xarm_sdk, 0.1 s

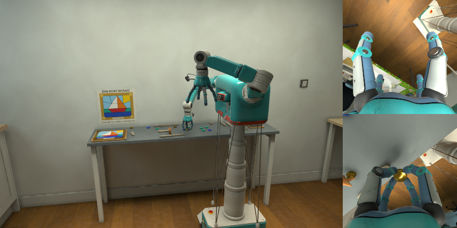R 304 -364 65, 0 -1 -100, -3 100 -1, 23, tips 0 -17 123, 18 0 122, 0 20 123, -18 0 123. L 389 428 485, 0 0 -100, 0 -100 0, 126, tips 0 73 123, 73 0 123, 0 -73 123, -73 0 123. Base. Camera 697 1593 738, -12 -96 -26, -99 13 -2
right.set_servo_cartesian([303.6, -363.8, 64.9, -179.4, 0.1, -178.4])
right.set_gripper_position(153)
right.move_thumb(0.0, -16.6, 122.6)
right.move_index(18.2, 0.0, 122.3)
right.move_middle(0.0, 19.6, 122.6)
right.move_ring(-18.1, 0.0, 122.6)
left.set_servo_cartesian([389.0, 428.5, 485.1, 180.0, 0.1, 0.0])
left.set_gripper_position(850)
left.move_thumb(0.0, 72.7, 123.1)
left.move_index(72.8, 0.0, 123.1)
left.move_middle(0.0, -72.8, 123.1)
left.move_ring(-72.8, 0.0, 123.1)
base.move(0.0, 0.0, 0.0)

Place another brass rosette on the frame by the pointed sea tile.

right.set_servo_cartesian([344.4, -348.9, 65.6, -179.4, -0.2, -154.6])
right.set_gripper_position(55)
right.move_thumb(0.0, -6.1, 117.4)
right.move_index(3.2, 0.0, 115.4)
right.move_middle(0.0, 4.2, 115.2)
right.move_ring(-2.3, 0.0, 114.8)
left.set_servo_cartesian([389.0, 428.7, 485.1, 180.0, 0.0, 0.0])
